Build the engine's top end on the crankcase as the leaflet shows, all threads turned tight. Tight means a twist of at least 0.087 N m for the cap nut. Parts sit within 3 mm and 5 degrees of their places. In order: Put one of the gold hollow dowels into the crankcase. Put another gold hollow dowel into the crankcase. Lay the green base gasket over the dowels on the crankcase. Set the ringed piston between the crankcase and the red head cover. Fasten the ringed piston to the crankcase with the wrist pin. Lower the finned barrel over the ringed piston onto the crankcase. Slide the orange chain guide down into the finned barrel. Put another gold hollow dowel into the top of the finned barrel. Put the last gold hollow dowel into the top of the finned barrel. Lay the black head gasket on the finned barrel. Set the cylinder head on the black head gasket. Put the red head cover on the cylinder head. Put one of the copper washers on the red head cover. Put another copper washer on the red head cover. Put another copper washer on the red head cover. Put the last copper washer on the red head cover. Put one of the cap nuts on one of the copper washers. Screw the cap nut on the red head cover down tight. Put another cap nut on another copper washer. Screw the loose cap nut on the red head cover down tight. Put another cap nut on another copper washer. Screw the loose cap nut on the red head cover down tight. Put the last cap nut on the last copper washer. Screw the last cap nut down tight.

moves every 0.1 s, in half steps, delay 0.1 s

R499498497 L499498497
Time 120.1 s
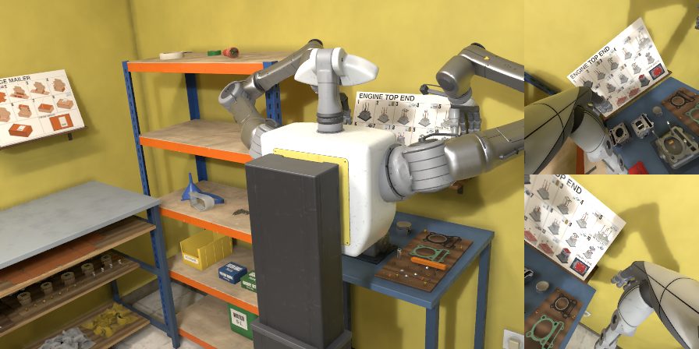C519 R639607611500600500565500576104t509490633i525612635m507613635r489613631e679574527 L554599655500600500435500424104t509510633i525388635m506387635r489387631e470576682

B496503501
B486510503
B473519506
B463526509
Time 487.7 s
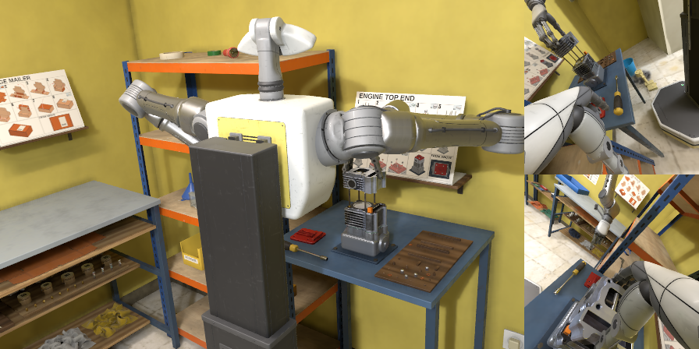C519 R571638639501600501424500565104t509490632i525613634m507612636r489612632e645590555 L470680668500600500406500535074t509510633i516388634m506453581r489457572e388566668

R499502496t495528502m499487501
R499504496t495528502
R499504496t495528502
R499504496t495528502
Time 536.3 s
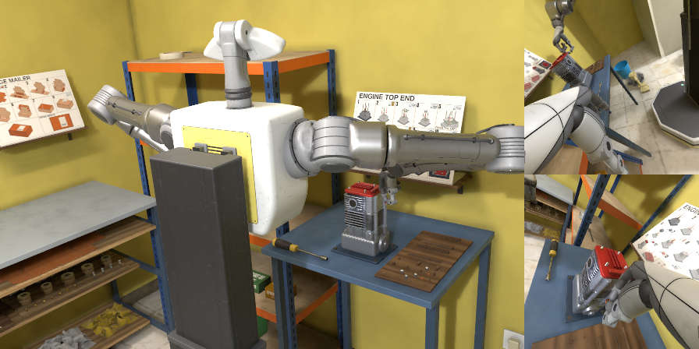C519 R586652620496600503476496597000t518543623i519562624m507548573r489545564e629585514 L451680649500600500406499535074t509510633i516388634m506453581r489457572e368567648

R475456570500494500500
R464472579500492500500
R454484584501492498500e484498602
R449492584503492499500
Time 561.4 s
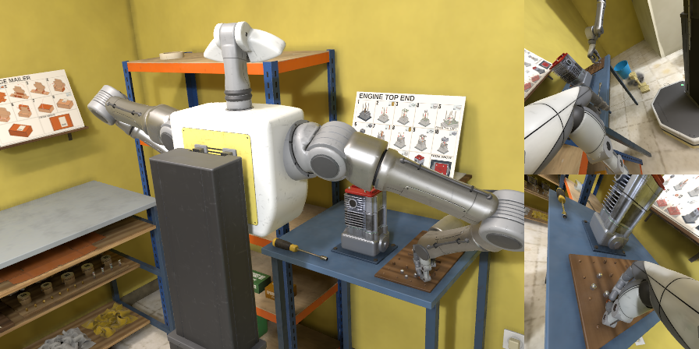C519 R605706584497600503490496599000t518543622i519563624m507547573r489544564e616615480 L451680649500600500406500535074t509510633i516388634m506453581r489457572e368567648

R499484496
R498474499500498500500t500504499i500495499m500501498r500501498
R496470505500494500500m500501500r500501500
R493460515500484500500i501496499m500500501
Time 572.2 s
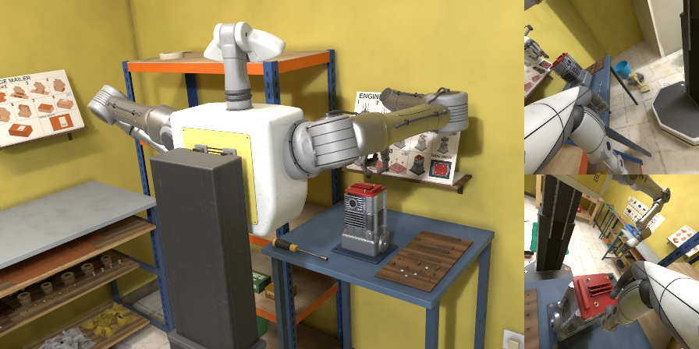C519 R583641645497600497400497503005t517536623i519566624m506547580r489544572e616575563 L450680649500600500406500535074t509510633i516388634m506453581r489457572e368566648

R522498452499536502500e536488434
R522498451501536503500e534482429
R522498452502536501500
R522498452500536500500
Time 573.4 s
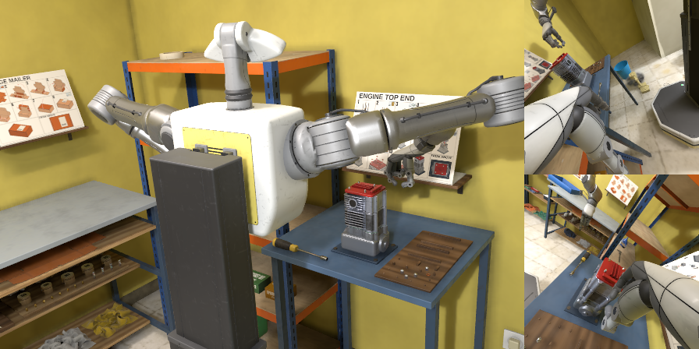C519 R597644616496600500435497576005t517536623i519566624m506547580r489544572e628561518 L451680649500600500406500535074t509510633i516388634m506453581r489457572e368566648

R514532471500536500500
R513538473502536501500
R511540474503536499500
R509540473501536498500
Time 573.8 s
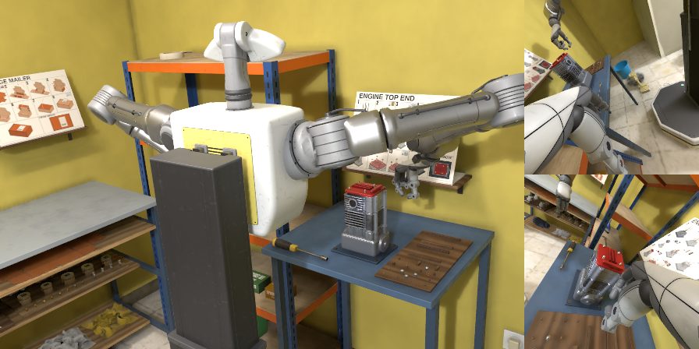C519 R600652611496600502459497591005t517536623i519566624m506547580r489544572e628562511 L451680649500600500406500535074t509510633i516388634m506453581r489457572e368567648

R509542473502536501500
R511542474502536501500
R513544473503536499500
R512544475503538499500
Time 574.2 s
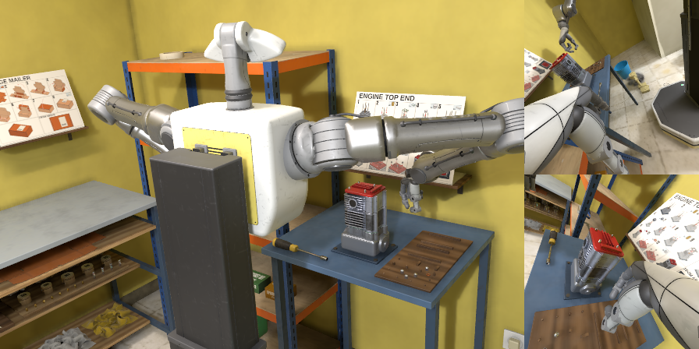C519 R602661606497600503485497599005t517536623i519566624m506547580r489544572e629576501 L451680649500600500406500535074t509510633i516388634m506453581r489457572e368566648

R510542476501538498500
R510542476500536500500
R512544475500536500500
R512544475501538498500
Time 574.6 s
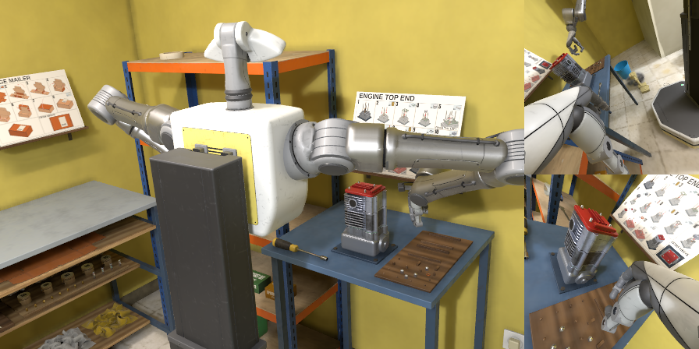C519 R605671601497600503513497599005t517536623i519566624m506547580r489544572e627590494 L451680649500600500406500535074t509510633i516388634m506453581r489457572e368567648

R510542476501536498500
R510542476501536498500
R510542476501536498500
R510544476501538498500
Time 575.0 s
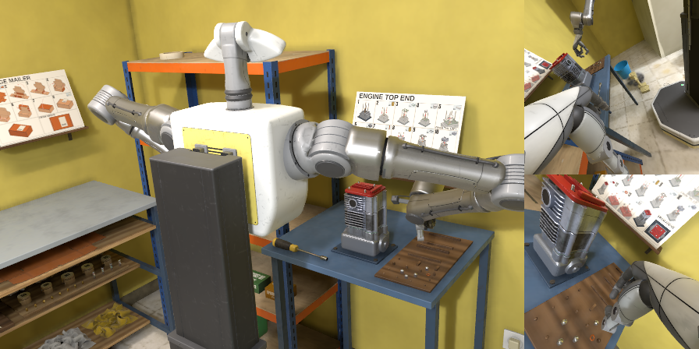C519 R607680596499600504540497591005t517536623i519566624m506547580r489544572e624602490 L451680649500600500406500535074t509510633i516388634m506453581r489457572e368567648

R511542474501536498500e485546495
R511542474500536500500e486542498
R510542476500536500500e484546499
R509542478499536497500e482550503
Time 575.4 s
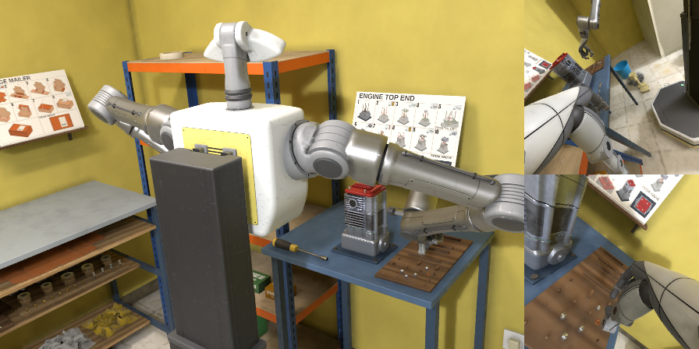C519 R610690591499600505564497577005t517536623i519566624m506547580r489544572e620612488 L451680649500600500406500535074t509510633i516388634m506453581r489457572e368567648

R510540476499536497500e482546503
R507536477500532500500e484538503
R505526485500522500500
R503516490499514497500
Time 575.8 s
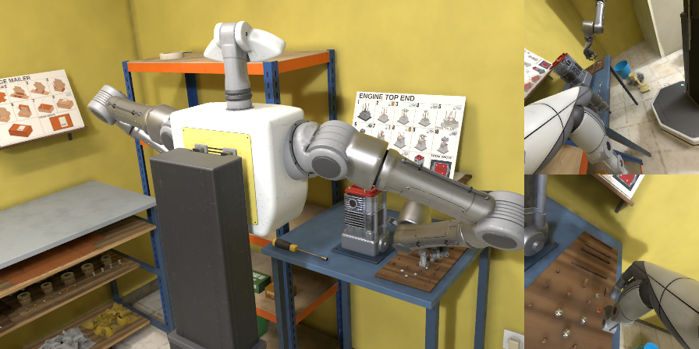C519 R612697586501600505580497560005t517536623i519566624m506547580r489544572e617620488 L451680649500600500406500535074t509510633i516388634m506453581r489457572e368567648

R500508494498508499500
R501504496
hold
hold
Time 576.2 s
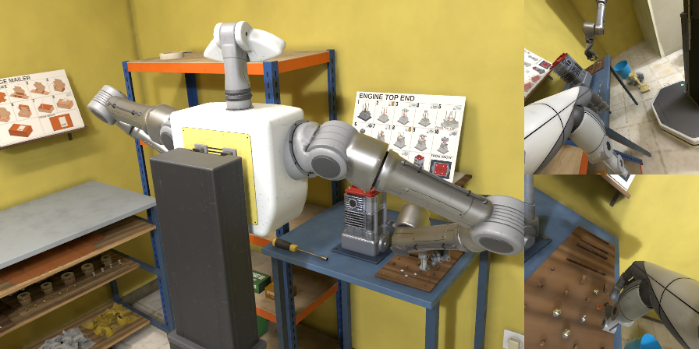C519 R612699586501600504582497557005t517536623i519566624m506547580r489544572e616621488 L451680649500600500406500535074t509510633i516388634m506453581r489457572e368567648

hold
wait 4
R494514504
R491526510
R491526508500498500500
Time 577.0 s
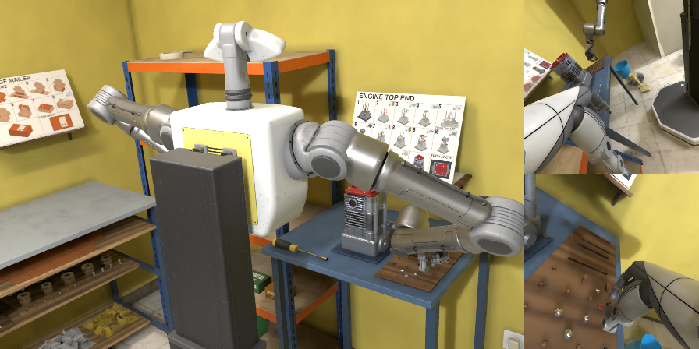C519 R611702587501600504582497557005t517536623i519566624m506547580r489544572e615624490 L451680649500600500406500535074t509510633i516388634m506453581r489457572e368567648

R494518504
R495516503
R498514499
R501508498
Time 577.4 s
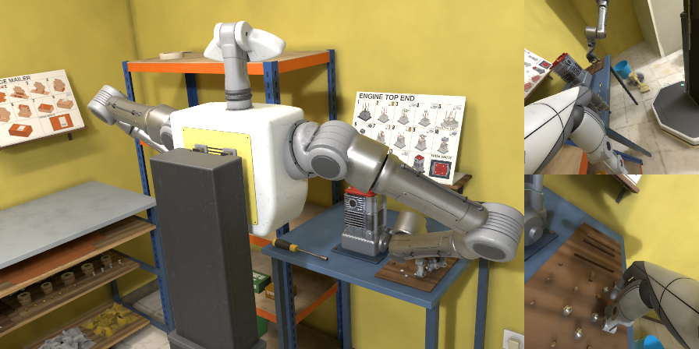C519 R610706588501600504582497558005t517535622i519566624m506547580r489544572e614627491 L451680649500600500406500535074t509510633i516388634m506453581r489457572e368567648

hold
hold
Rt500502500i499499500
Rt501505500i500495500
hold
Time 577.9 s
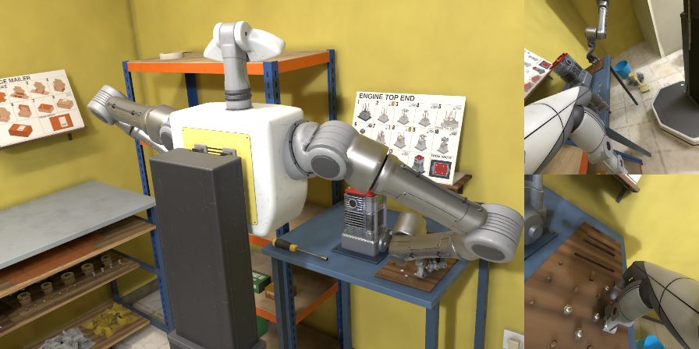C519 R610706588501600504582497558004t517536622i518566624m506547580r489544572e614627491 L451680649500600500406500535074t509510633i516388634m506453581r489457572e368567648

Rt501505500
Rt501505500i501495500
Rt501505500m500501500
R496502494500500500500t501505500i501495500
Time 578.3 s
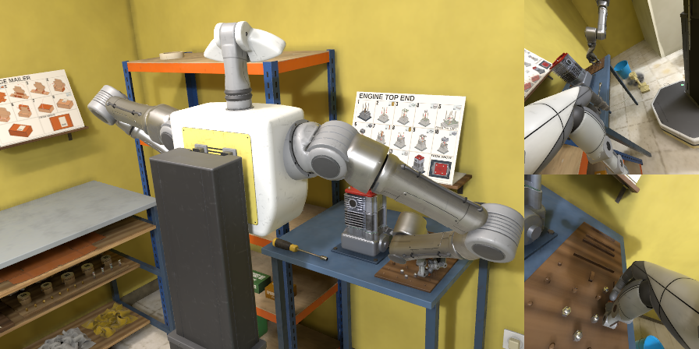C519 R611706588501600504582496558000t518542623i519563624m506546580r489544572e614627491 L451680649500600500406500535074t509510633i516388634m506453581r489457572e368567648

Rt500501499i500498499
Rt500503498i500495497m500500499r500500498
Rt501504498i501493497m500500496r500500497
hold
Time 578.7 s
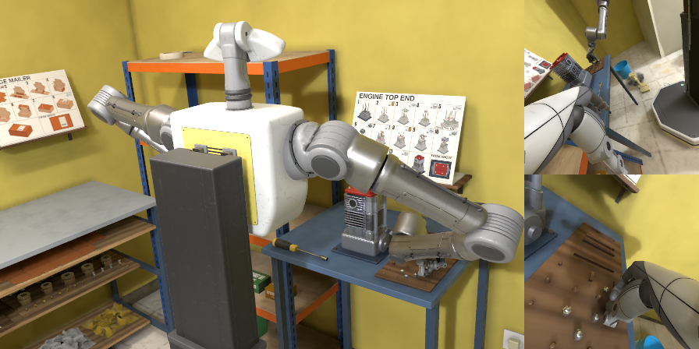C519 R610706588502600504582496558000t518543622i519563624m507547578r489544570e614627491 L451680649500600500406500535074t509510633i516388634m506453581r489457572e368567648

Rm500500497r500500497
R497504497m500500497r500500497
Rm500500497r500500497
Rm500500497r500501497
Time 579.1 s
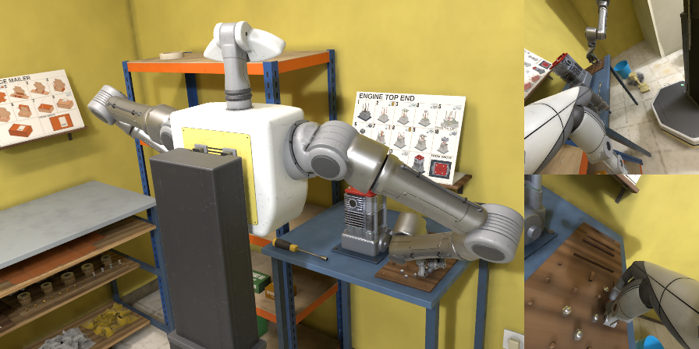C519 R611706588502600504582496558000t518543623i519563624m507547574r489544566e614627491 L451680649500600500406500535074t509510633i516388634m506453581r489457572e368567648

R497502497m500500497r500501497
R497492497
R497482497m500501497r500501498
R496472501500498500500i500495497r500501498e511482504
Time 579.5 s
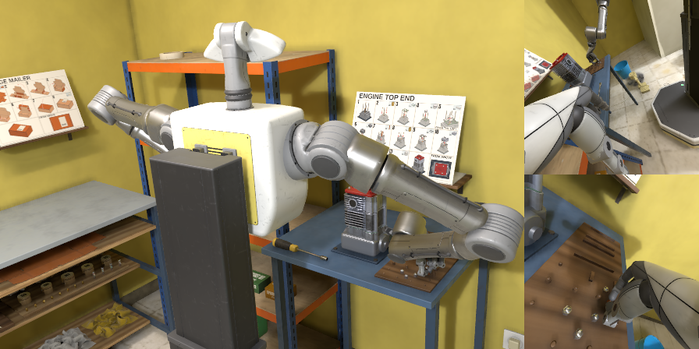C519 R610704588501600504582497558000t518543623i519563625m507547571r489545563e614626491 L451680649500600500406500535074t509510633i516388634m506453581r489457572e368567648

R492464506500494500500t500503499i500496498m500501500r500501500
R484446516500488500500m500500502r500500501
R477430524500482500500m500499503r500499502
R474418527500478500500r500499502e524456518
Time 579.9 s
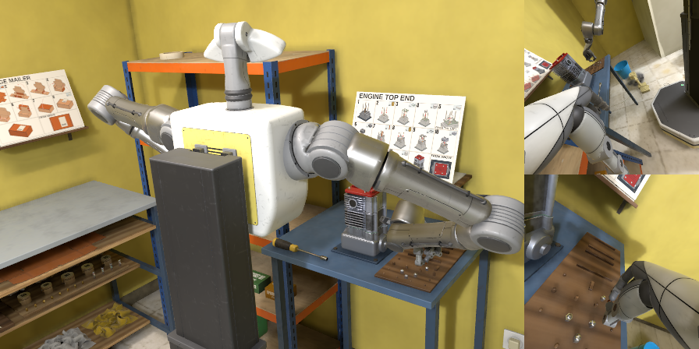C519 R607693592502600504576496565000t518542623i519563624m507548571r489545564e618620492 L451680649500600500406500535074t509510633i516388634m506453581r489457572e368567648

R469410530499476502500e526448523
R469408532499476502500e525448527
R469408532500476500500e524450529
R469408532500476500500t500504498e522450530
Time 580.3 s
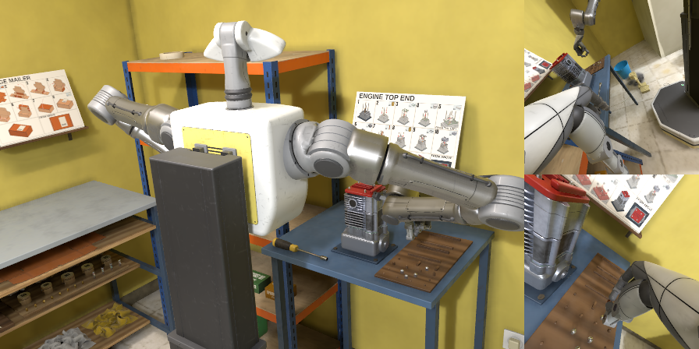C519 R600673599501600504563496577000t518542623i519563624m507547572r489545565e623609497 L451680649500600500406500535074t509510633i516388634m506453581r489457572e368567648

R469410532499476502500t500504498e519450531
R468410534499476502500t500505498i501494497m500501500r500500499e518448535
R465414535500476500500t500505498m500501499e517450539
R459428541500476500500t500505498r500501498
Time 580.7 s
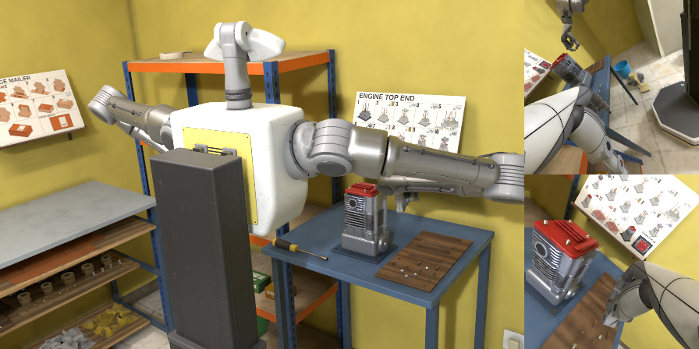C519 R593654607500600504548496588000t518543622i519563624m507548572r489545564e627599505 L451680649500600500406500535074t509510633i516388634m506453581r489457572e368567648

R455444548499476502500t500504499i501495498r500500499
R448462557501474503500t500504499m500500501r500500501
R442478563502476501500t500504499
R439490564500478500500i501496498m500500502e490508587
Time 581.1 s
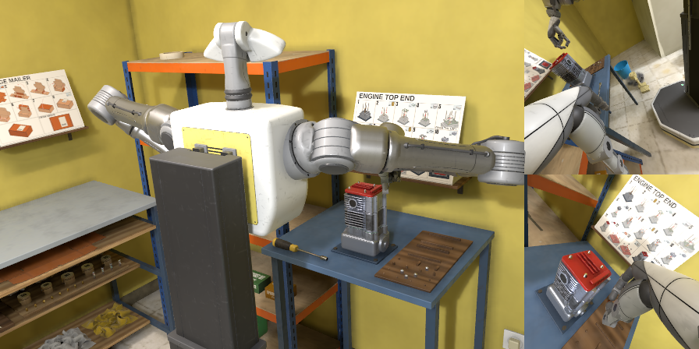C519 R582645619499600504531497595000t518542623i519563624m507548572r489545564e627597520 L451680649500600500406499535074t509510633i516388634m506453581r489457572e368567648

R443496559500480500500e489504578
R457498543502484501500
R473498525502490501500
R487498508t500504498
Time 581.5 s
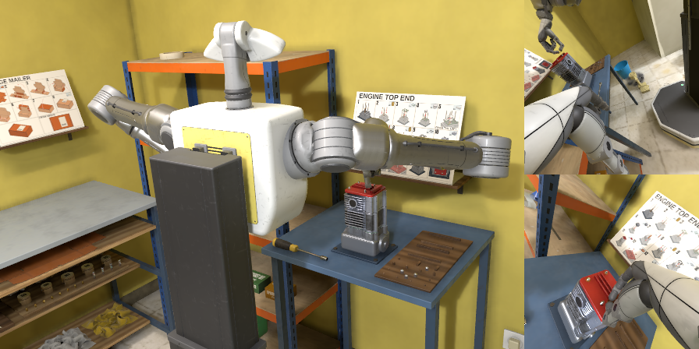C519 R572645630499600503520497598000t518542623i519563624m507548573r489545565e625597532 L450680649500600500406500535074t509510633i516388634m506453581r489457572e368566648

R495498503502498501500t500504498
R498498499t500504498
hold
hold
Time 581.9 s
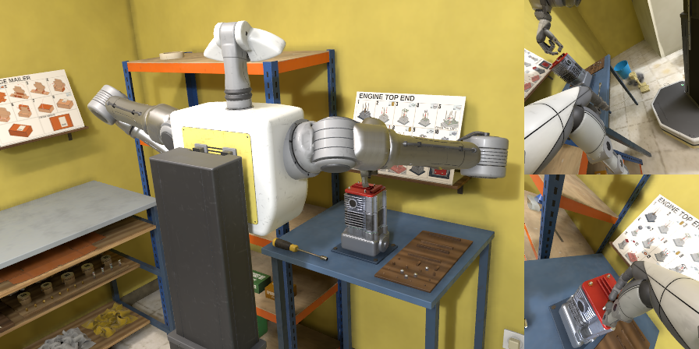C519 R571645631498600504518496598000t518542623i519563624m507548573r489545565e625598534 L450680649500600500406500535074t509510633i516388634m506453581r489457572e368566648

hold
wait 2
R502498494
hold
hold
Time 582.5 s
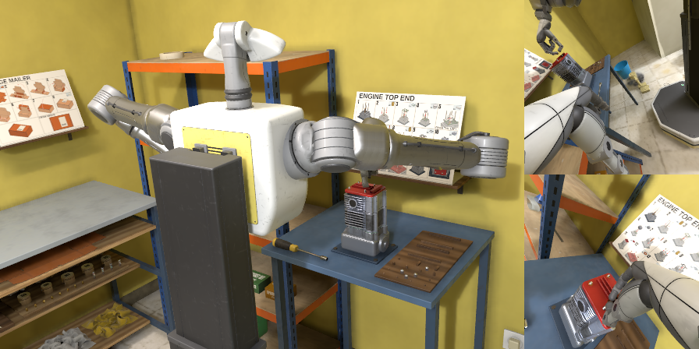C519 R571645631498600504518496598000t518542623i519563624m507548573r489545565e625598534 L451680649500600500406500535074t509510633i516388634m506453581r489457572e368566648

hold
R499506496
R500510494
R502510494
R502510494
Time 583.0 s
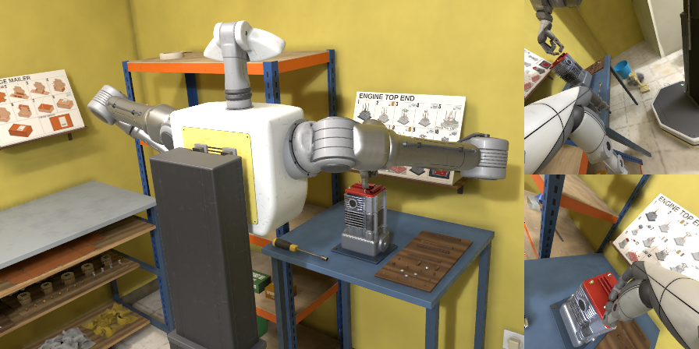C519 R571646630498600504518496598000t518542623i519563624m507548573r489545565e625599533 L450680649500600500406500535074t509510633i516388634m506453581r489457572e368566648

R499506496
hold
R501500496
R501500496
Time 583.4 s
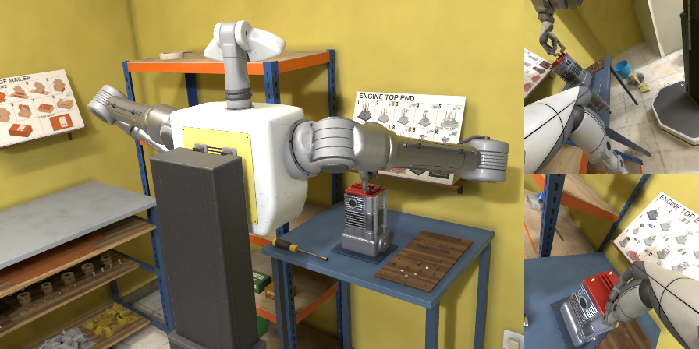C519 R571648630498600504518496598000t518542623i519563624m507548573r489545565e625600533 L450680649500600500406500535074t509510633i516388634m506453581r489457572e368566648

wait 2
R501500498
R501502498
hold
R499502496
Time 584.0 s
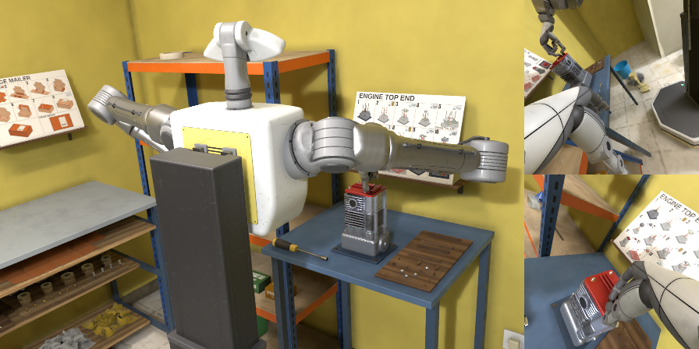C519 R571648630498600504518496598000t518542623i519563624m507548573r489545565e624600533 L450680649500600500406500535074t509510633i516388634m506453581r489457572e368566648

R501502496
R501500498
hold
R499500497
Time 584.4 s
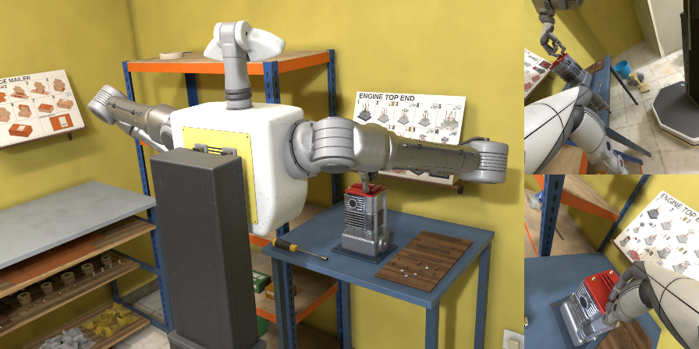C519 R571649630498600504518496598000t518542623i519563624m507548573r489545565e624601533 L451680649500600500406500535074t509510633i516388634m506453581r489457572e368566648

hold
R499500496
hold
R502498494
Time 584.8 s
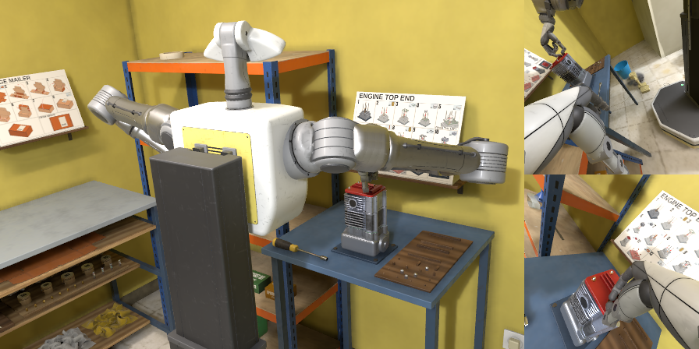C519 R571649630498600504518496598000t518543622i519563624m507548573r489545565e624601533 L451680649500600500406500535074t509510633i516388634m506453581r489457572e368566648

hold
R501500496
R501500498
R501500498
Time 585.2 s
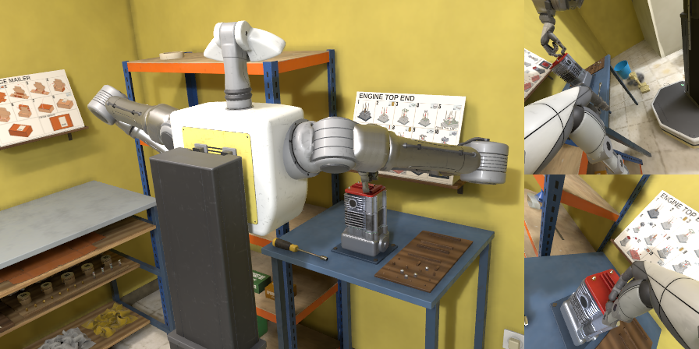C519 R571649630498600504518496598000t518543622i519563624m507548573r489545565e624601533 L450680649500600500406500535074t509510633i516388634m506453581r489457572e368566648

R499500497
R499502496
R501502496
hold
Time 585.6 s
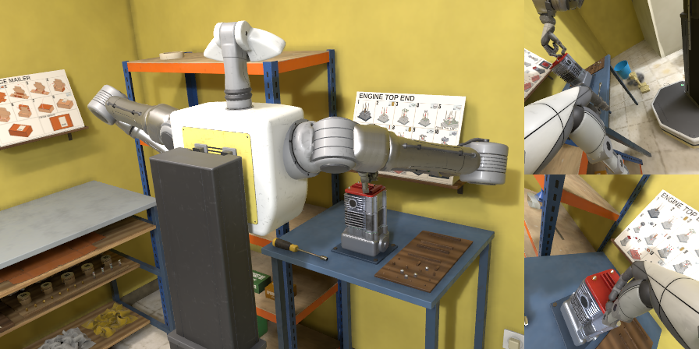C519 R571650630498600504518496598000t518543622i519563624m507548573r489545565e624601533 L450680649500600500406500535074t509510633i516388634m506453581r489457572e368566648

hold
Rt500503499i500497498
Rt500501500i500499500
Rt500499500i500501500
hold
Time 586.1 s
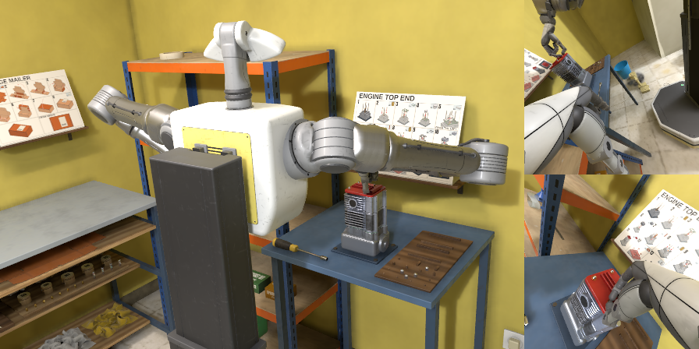C519 R571650630498600504518496598000t518543623i519563624m507548573r489545565e624601533 L450680649500600500406500535074t509510633i516388634m506453581r489457572e368566648

Rt500498500i500502500
hold
Rt499497500i499504500
Ri499504500
Ri500505500
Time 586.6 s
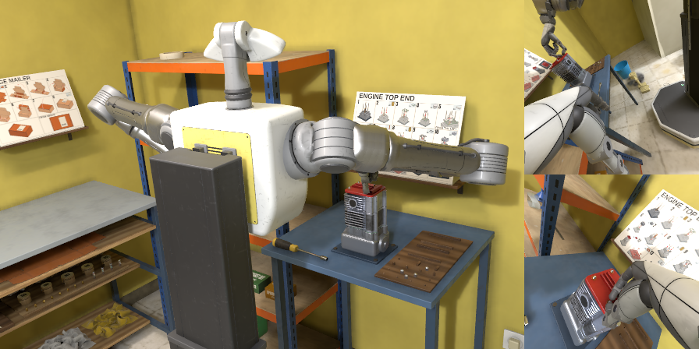C519 R571650630498600504518496598000t518540623i519565624m507548573r489545565e624601533 L450680649500600500406500535074t509510633i516388634m506453581r489457572e368566648

Rt500499500i500504501
R501498498
R501488498
R501478496
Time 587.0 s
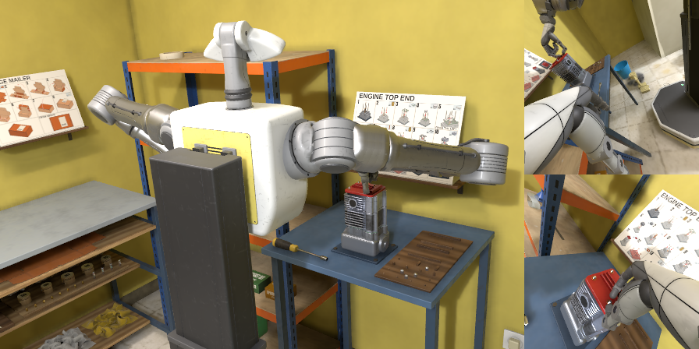C519 R571649630498600504518496598004t518539623i519569624m507548573r489545565e624601533 L451680649500600500406500535074t509510633i516388634m506453581r489457572e368567648

R508470496t500498500i500499500m500500501r500500501
R515468494i500497500m500499504r500499504
R515472494i500496500m500499505r500499505
R510482495m500500505r500499505
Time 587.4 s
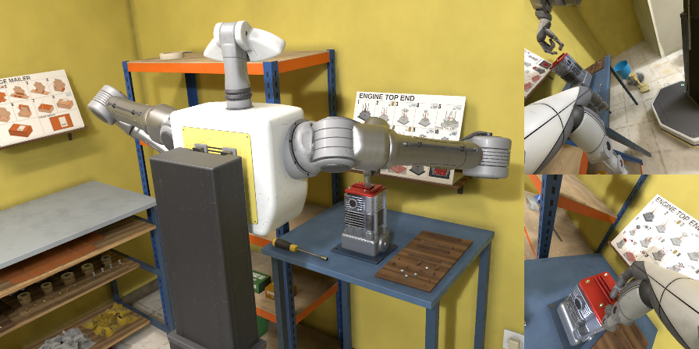C519 R574643630498600504518496598004t517537623i519567625m507547577r489544568e626596532 L451680649500600500406500535074t509510633i516388634m506453581r489457572e368566648

R508490496i500498499
R503494497m500500502
R501496496
hold
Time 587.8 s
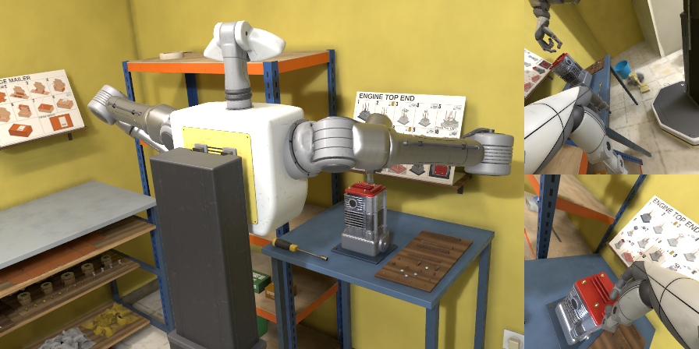C519 R575642629498600504518496598003t517537623i519565624m507547580r489544571e626595531 L450680649500600500406500535074t509510633i516388634m506453581r489457572e368566648

hold
R510508482500494500500t500498500i500501500
R522520465500486500500t499497500i499503500e510492451
R536534447499480502500e513488422
R547544433499474502500e509486406
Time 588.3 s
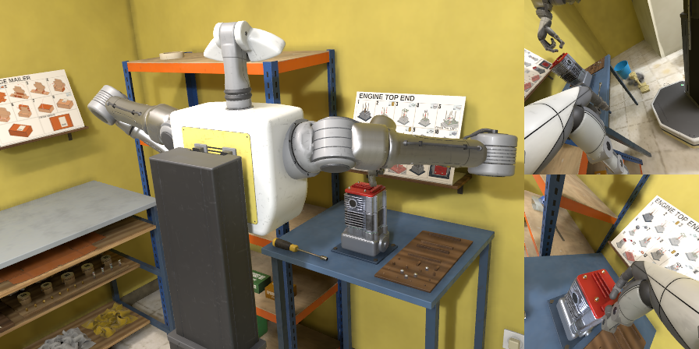C519 R578645625498600504511497599006t517535623i518567624m507547580r489544571e628594521 L450680649500600500406500535074t509510633i516388634m506453581r489457572e368566648

R551552428502470501500e504484404
R548560429502470501500
R544570436499470502500
R539576443499470502500
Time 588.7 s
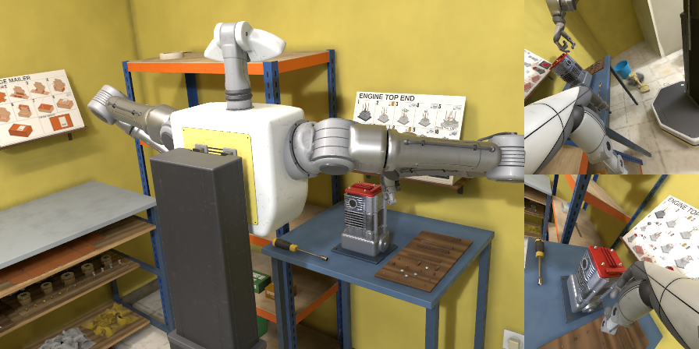C519 R588657610497600504489496599008t517534623i518568624m507547580r489544571e628590502 L451680648500600500406500535074t509510633i516388634m506453581r489457572e368566648

R535582450500470500500
R532586454500470500500
R529586455500470500500
R529588455500470500500
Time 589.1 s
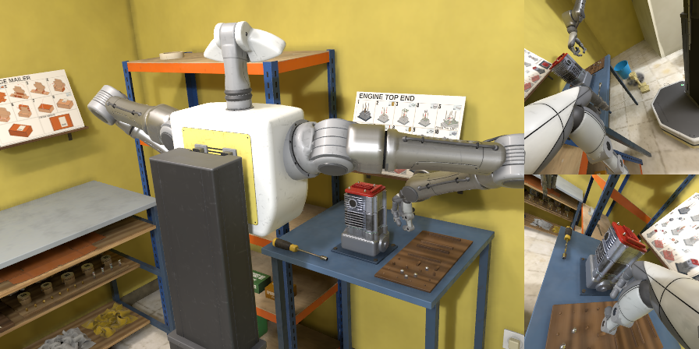C519 R596676599496600503466496594008t517534623i518568624m507547580r489544571e628589498 L451680649500600500406500535074t509510633i516388634m506453581r489457572e368567648

R527584456500470500500
R525574462498474499500
R521554473498482499500
R514532482498488499500
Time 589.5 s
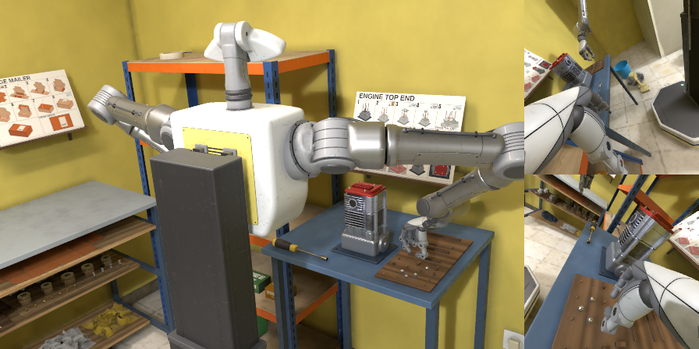C519 R602694591495600502448496585008t517534623i518568624m507547580r489544571e629584508 L451680649500600500406499535074t509510633i516388634m506453581r489457572e368567648

R504516489498492499500e499512508
R499506491e499516497
R499500496
R499500497500498500500
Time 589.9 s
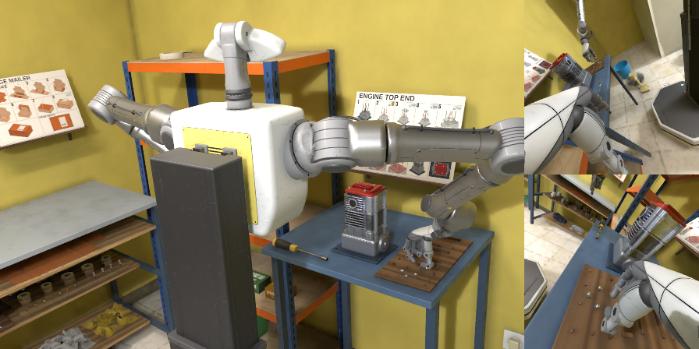C519 R603698589495600501444496583008t517534623i518568624m507547580r489544571e629585508 L451680649500600500406500535074t509510633i516388634m506453581r489457572e368566648

hold
hold
hold
hold
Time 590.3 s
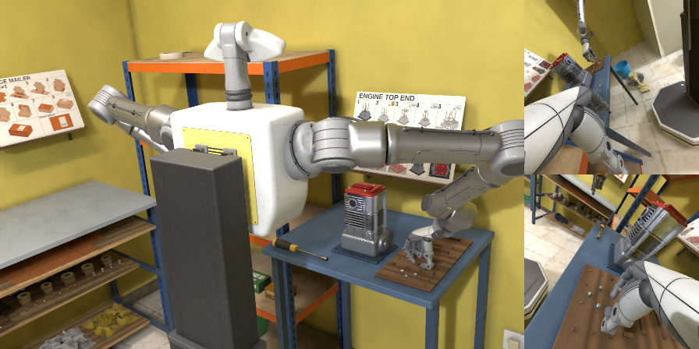C519 R603698589495600501443496582008t517534623i518568624m507547580r489544571e629586508 L451680649500600500406500535074t509510633i516388634m506453581r489457572e368567648

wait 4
R498498499
hold
hold
R497506495501506498500e500500500
R494510494501510498500e499506496
R487512494500512500500
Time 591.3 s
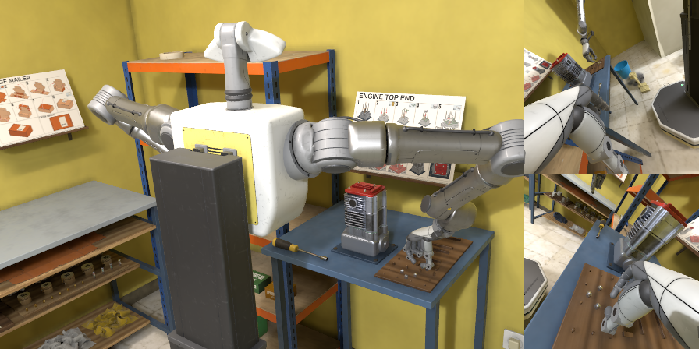C519 R603698589496600501445497583008t517534623i518568624m507547580r489544571e629586508 L451680649500600500406500535074t509510633i516388634m506453581r489457572e368566648

R488512492500514500500e493542464
R490512491502514501500
R492514491502510501500
R496514494502506501500
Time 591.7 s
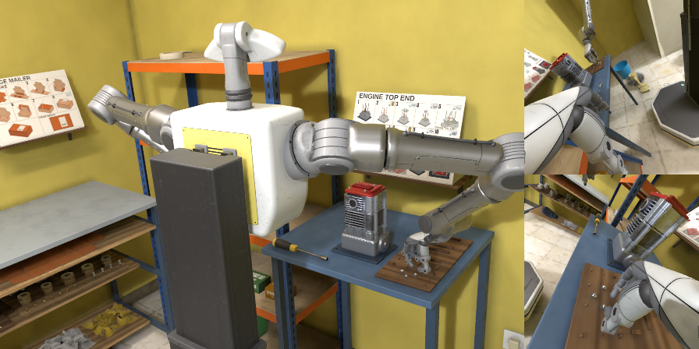C519 R601701588496600501454497589008t517534623i518568624m507547580r489544571e627595500 L451680649500600500406500535074t509510633i516388634m506453581r489457572e368566648

R497512497
R497512497
R497512497
hold
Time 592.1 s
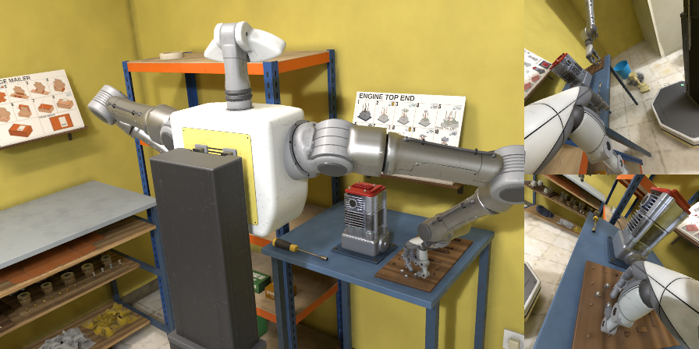C519 R600705587496600502455496589008t517534623i518568624m507547580r489544571e626598499 L451680649500600500406500535074t509510633i516388634m506453581r489457572e368567648

hold
hold
Rt500503500i500498500
Rt501506500i501495500
hold
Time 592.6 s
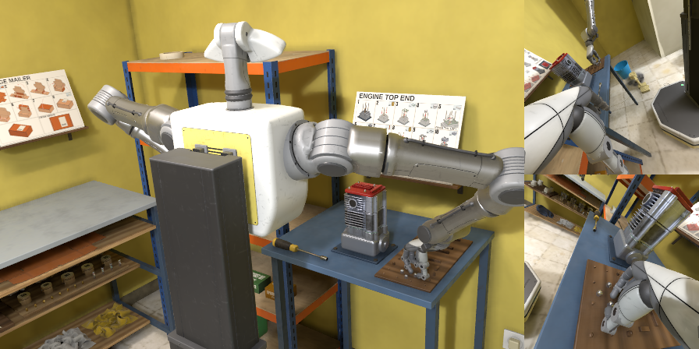C519 R600705587496600502455496589006t517535623i518567624m507547580r489544571e626599499 L451680649500600500406500535074t509510633i516388634m506453581r489457572e368567648

Rt501506500i501495500
Rt501506500i500495500
Rt500501500i500495500
Rt500502499i500499499
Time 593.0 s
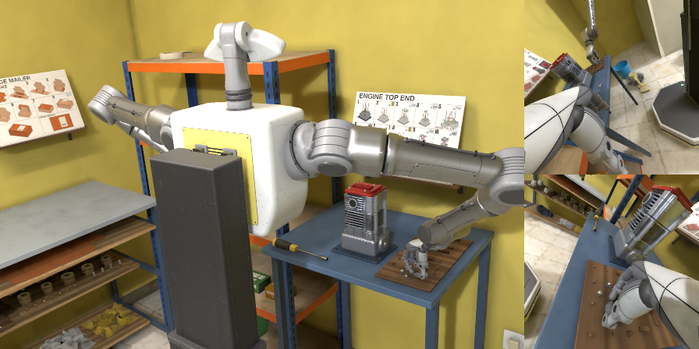C519 R600705587496600502455496589000t518540623i519562624m507547580r489544571e626599499 L451680649500600500406500535074t509510633i516388634m506453581r489457572e368567648

Rt501506497i501495497m500500499r500500499
Rt501508497m500500497r500500497
Rt501508497i501495498m500500496
Rt501509497r500500497
